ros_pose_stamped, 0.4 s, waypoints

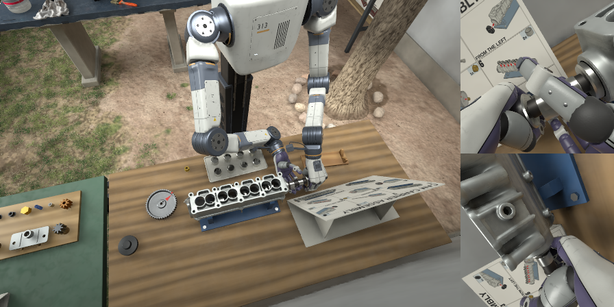R 527 -53 124, 88 16 44, 47 -27 -84, 70, tips 15 7 124, 21 98 123, 4 86 125, -12 87 121, -27 89 109. L 547 0 46, 15 -16 -98, -97 15 -17, 0, tips 17 -43 119, 20 -54 122, 5 -34 106, -9 -30 74, -19 -33 68. Base. Camera 720 -444 950, -44 22 -87, 44 90 1
right_pose: {position: {x: 0.5266, y: -0.0531, z: 0.1243}, orientation: {x: -0.459, y: 0.259, z: -0.651, w: 0.546}}
right_gripper: {position: 0.0698}
right_thumb: {thumb_x: 0.0147, thumb_y: 0.0075, thumb_z: 0.1241}
right_index: {index_x: 0.0206, index_y: 0.0981, index_z: 0.1227}
right_middle: {middle_x: 0.0043, middle_y: 0.0864, middle_z: 0.1253}
right_ring: {ring_x: -0.0124, ring_y: 0.0867, ring_z: 0.1215}
right_little: {little_x: -0.0274, little_y: 0.0892, little_z: 0.1092}
left_pose: {position: {x: 0.5470, y: 0.0004, z: 0.0464}, orientation: {x: -0.644, y: 0.758, z: -0.109, w: 0.005}}
left_gripper: {position: 0.0000}
left_thumb: {thumb_x: 0.0167, thumb_y: -0.0430, thumb_z: 0.1195}
left_index: {index_x: 0.0199, index_y: -0.0538, index_z: 0.1221}
left_middle: {middle_x: 0.0053, middle_y: -0.0344, middle_z: 0.1062}
left_ring: {ring_x: -0.0088, ring_y: -0.0304, ring_z: 0.0738}
left_little: {little_x: -0.0189, little_y: -0.0326, little_z: 0.0683}
base: {forward: 0.0000, left: 0.0000, turn_left: 0.000}

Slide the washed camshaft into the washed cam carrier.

right_pose: {position: {x: 0.5253, y: -0.0533, z: 0.1406}, orientation: {x: -0.466, y: 0.251, z: -0.657, w: 0.537}}
right_gripper: {position: 0.0548}
right_thumb: {thumb_x: 0.0147, thumb_y: 0.0074, thumb_z: 0.1241}
right_index: {index_x: 0.0224, index_y: 0.0581, index_z: 0.1219}
right_middle: {middle_x: 0.0043, middle_y: 0.0863, middle_z: 0.1252}
right_ring: {ring_x: -0.0124, ring_y: 0.0862, ring_z: 0.1214}
right_little: {little_x: -0.0273, little_y: 0.0892, little_z: 0.1092}
left_pose: {position: {x: 0.5408, y: -0.0128, z: 0.0307}, orientation: {x: -0.643, y: 0.761, z: -0.086, w: 0.004}}
left_thumb: {thumb_x: 0.0172, thumb_y: -0.0595, thumb_z: 0.1126}
left_index: {index_x: 0.0203, index_y: -0.0478, index_z: 0.1193}
left_middle: {middle_x: 0.0052, middle_y: -0.0308, middle_z: 0.1041}
left_ring: {ring_x: -0.0095, ring_y: -0.0310, ring_z: 0.0741}
left_little: {little_x: -0.0176, little_y: -0.0327, little_z: 0.0682}
